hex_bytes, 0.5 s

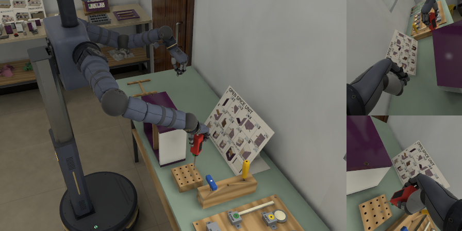R 107 986 1042, 0 100 0, 52 0 85, 35, tips 16 22 124, 18 72 125, 4 72 125, -12 71 122, -27 68 109. L 35 882 1458, -2 100 -1, -80 -1 60, 0, tips 16 -46 117, 22 -48 124, 6 -46 123, -10 -43 57, -22 -42 52. Base. Camera 2086, 0 63 78, 100 -1 0

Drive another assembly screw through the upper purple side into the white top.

7F67F7842800800800CA1800800800800800800800800800800800800800800800800800800800800800FBF7BC9B38BB84C70C87881372E8948017F47F27F87EA7DC800800800
